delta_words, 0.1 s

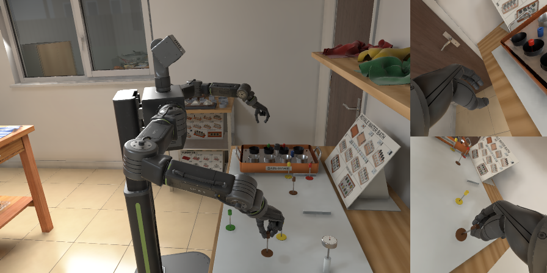R 145 578 730, 0 100 -1, 85 0 52, 7, tips 13 30 105, 20 50 106, 5 50 106, -8 35 49, -18 34 45. L 291 545 1671, 0 100 0, -100 0 -3, 28, tips 12 -19 105, 20 -59 105, 6 -59 106, -8 -34 55, -18 -33 50. Base. Camera 709, -2 35 94, 100 6 0

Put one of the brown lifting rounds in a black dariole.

R right 7 up 6 away 71 tipaway 0 close 7t500509497i499496499m500495498r500500499l500500500 L right 0 close 1t500500500i500500500m500500500r500500500l500500500 B500500500
